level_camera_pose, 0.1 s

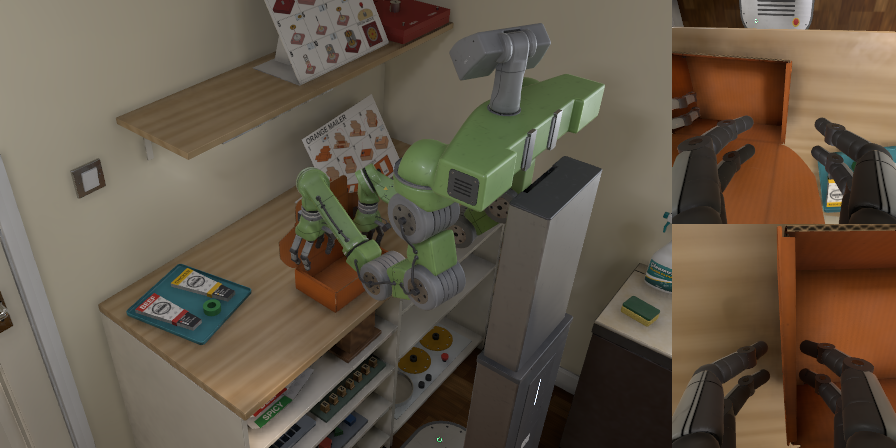R 88 1323 1706, -4 100 -4, -68 -6 -73, 35, tips 19 -25 146, 18 26 147, -18 25 147, -18 -25 146. L -66 1192 1512, -2 100 10, -64 6 -77, 68, tips 18 42 147, 18 -42 147, -18 -42 147, -18 41 147. Base. Camera 1357, 0 58 81, 100 0 0
R522831676496600496432494427035t500500500i500500500m500500500r500500500 L483798628498600510436506423068t500500500i500500500m500500500r500500500 B500500500

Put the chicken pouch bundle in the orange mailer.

Ri500501500r500499500 L473790624487598515444505417068t500501500
